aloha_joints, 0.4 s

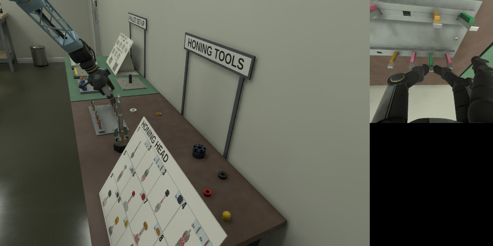R joints -12 40 -3 96 -37 26 -13, 865 63 82, 41 -22 -89, 57 82 6, 6, tips 0 -16 175, 30 102 173, 0 13 177, -30 103 173. Torso joints 437. Camera 15 -759 580, 80 36 -48, 45 -89 9
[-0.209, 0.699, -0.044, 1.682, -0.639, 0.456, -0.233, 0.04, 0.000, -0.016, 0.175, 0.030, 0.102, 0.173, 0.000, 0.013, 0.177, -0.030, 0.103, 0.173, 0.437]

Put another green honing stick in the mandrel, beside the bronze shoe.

[-0.208, 0.667, -0.034, 1.651, -0.535, 0.601, -0.158, 0.00, 0.000, -0.006, 0.171, 0.030, 0.095, 0.176, 0.000, -0.002, 0.170, -0.030, 0.098, 0.176, 0.437]
